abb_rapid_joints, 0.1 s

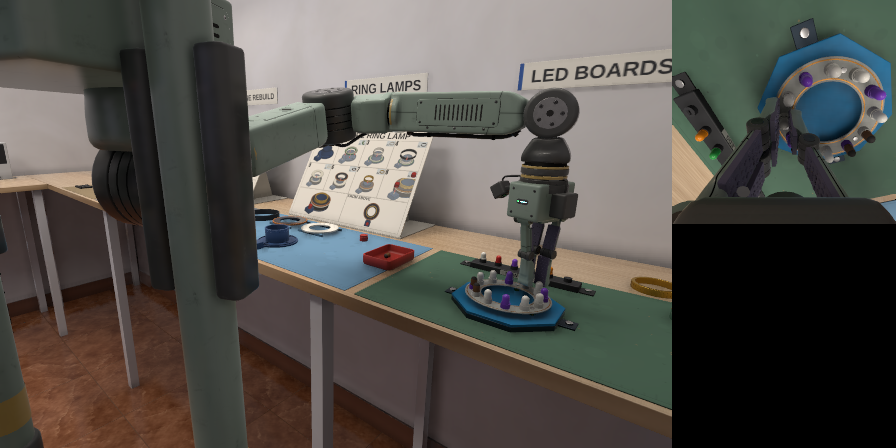R joints 7 103 90 97 77 88 -151, 514 -438 870, 0 0 -100, -72 69 0, 9. Torso joints 617. Base. Camera -129 -317 1096, 92 30 -25, 31 -95 0
MoveAbsJ [7.3,102.9,89.7,97.1,77.3,88.5,-150.7], vmax, fine, tool0;
g_MoveTo 9.1;
Set_torso [617.4];
Set_base [0.0,0.0,0.0];

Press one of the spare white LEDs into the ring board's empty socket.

MoveAbsJ [7.2,103.0,89.6,97.2,77.1,88.6,-150.7], vmax, fine, tool0;
g_MoveTo 0.4;
Set_base [-0.2,0.1,0.0];
